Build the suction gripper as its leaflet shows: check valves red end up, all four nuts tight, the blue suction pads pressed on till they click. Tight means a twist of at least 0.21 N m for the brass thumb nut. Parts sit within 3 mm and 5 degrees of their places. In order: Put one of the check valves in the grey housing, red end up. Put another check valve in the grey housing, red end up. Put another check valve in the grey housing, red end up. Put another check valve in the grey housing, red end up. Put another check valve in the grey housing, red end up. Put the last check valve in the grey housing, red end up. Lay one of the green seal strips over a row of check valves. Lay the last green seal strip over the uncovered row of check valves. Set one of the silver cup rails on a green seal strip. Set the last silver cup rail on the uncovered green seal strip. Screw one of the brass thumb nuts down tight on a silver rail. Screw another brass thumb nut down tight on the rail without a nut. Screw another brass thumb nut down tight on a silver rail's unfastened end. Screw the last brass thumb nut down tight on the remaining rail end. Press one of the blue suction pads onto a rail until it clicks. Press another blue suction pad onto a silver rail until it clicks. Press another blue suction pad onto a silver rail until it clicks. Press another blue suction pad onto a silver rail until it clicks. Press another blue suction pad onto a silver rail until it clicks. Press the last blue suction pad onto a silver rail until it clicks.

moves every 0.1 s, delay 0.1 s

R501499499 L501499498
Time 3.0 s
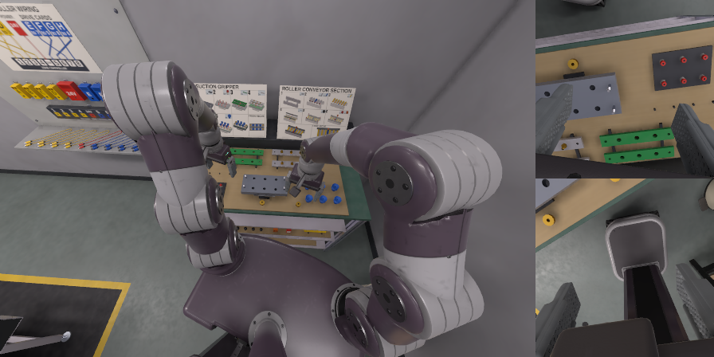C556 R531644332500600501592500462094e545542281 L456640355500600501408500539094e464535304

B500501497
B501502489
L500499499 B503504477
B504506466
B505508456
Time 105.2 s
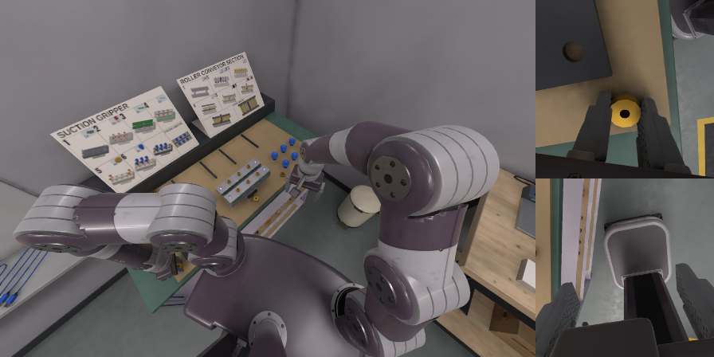C556 R531645332500600501592500462094e545542282 L414692277500600500540500408027e426566277

hold
hold
L501490499
L501479502
L504471512500495500500
L507469524500489500500
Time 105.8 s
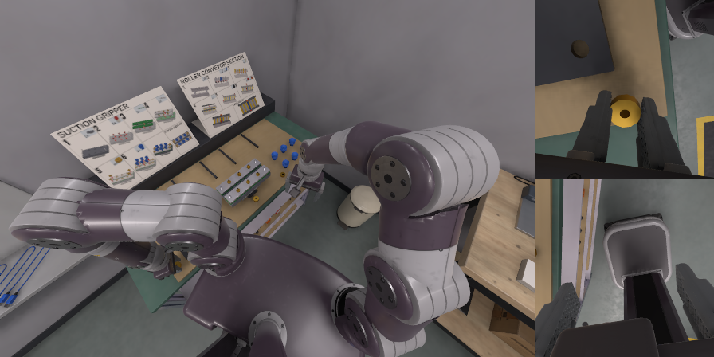C556 R531645332500600501592500462094e545541283 L414684279500600500543500410027e431559279

Re500500499 L508472535500485500500e515475522
Re501501500 L509476542500484500500e510478525
L512480544501483499500e515484525
Re500500501 L516483545501483499500e515486524
L522484544502484500500e518488521
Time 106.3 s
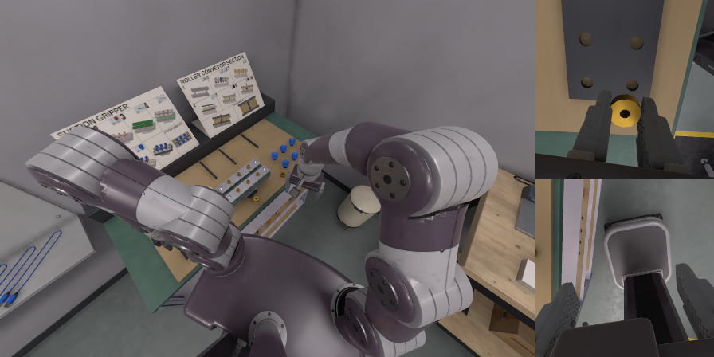C556 R531646332500600500592500462094e545542282 L420672301499600498568499427027e440548292

Re501502498 L526485543502485500500e519489520
L530486540501484499500e519489518
L534488536501484499500e522492513
L538488533502483499500e524493509
L540489529501483499500
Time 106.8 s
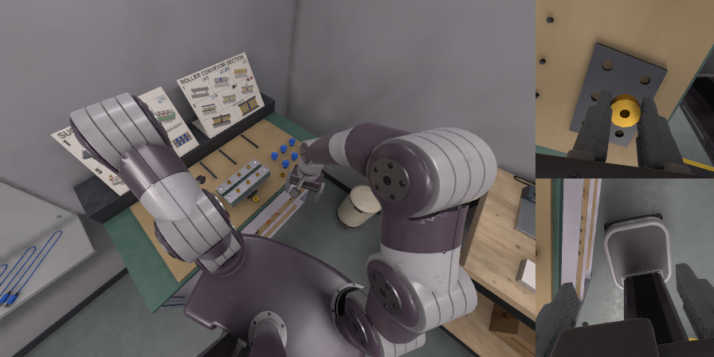C556 R531646332500600501592500462094e544542282 L437665322498600499587501450027e453543300

L540490524501483499500
L538491522501482499500
Re500501500 L533494526501482498500e513497514
L528497531501483498500
L521504528501487499500
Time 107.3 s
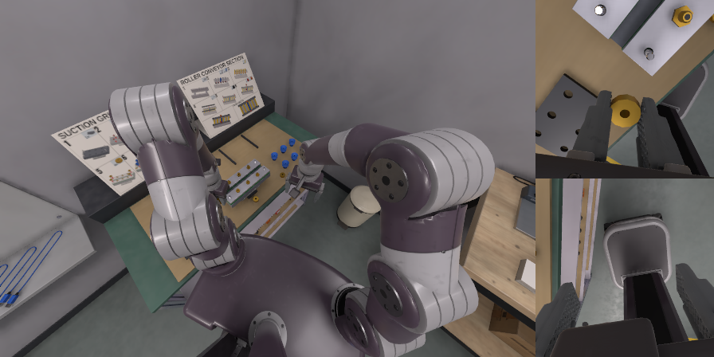C556 R531646332500600501592500462094e544543282 L455662337499600499598501481027e462542307

L514508519501491499500
L508506509501495499500
hold
hold
hold
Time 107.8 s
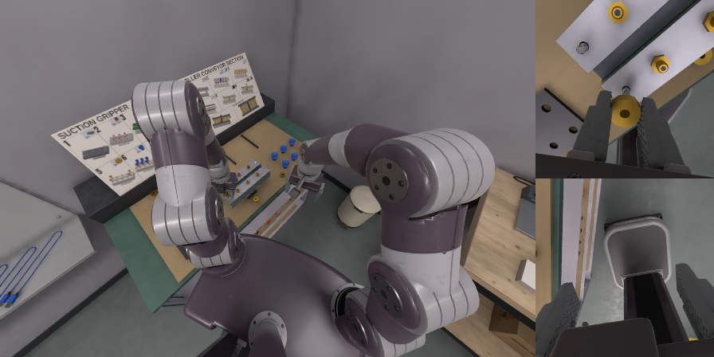C556 R531646332500600500592500462094e544542282 L459664342500600500599500489027e463544311

hold
Re501505496 L501503500e501506498
L502508500
L502508500
L501507500500500501500
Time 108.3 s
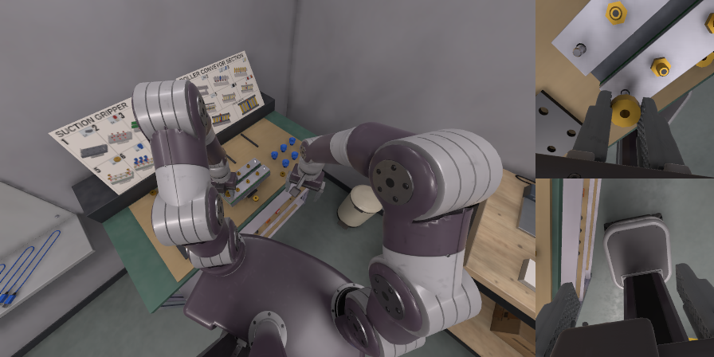C556 R531644332500600501592500462094e545542281 L460665342500600500599500489027e463545312

L500510499
L500512498500500500500
L500508498
hold
hold
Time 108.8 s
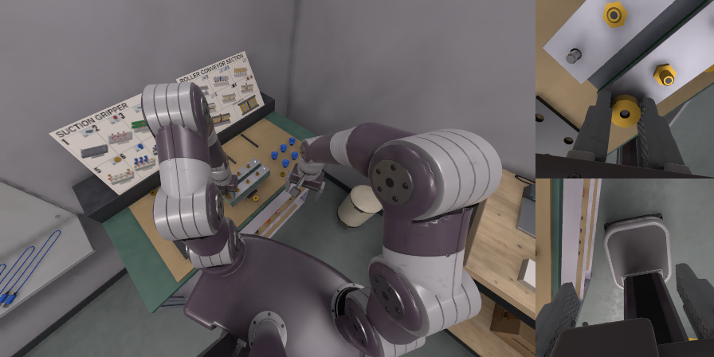C556 R531644332500600501592500462094e544542281 L459669343500600500599500489027e462547316

hold
L500502499500523500500
L500502499500546500500
L500502499500554500500
L500502499500555499500
L500502499499555499500
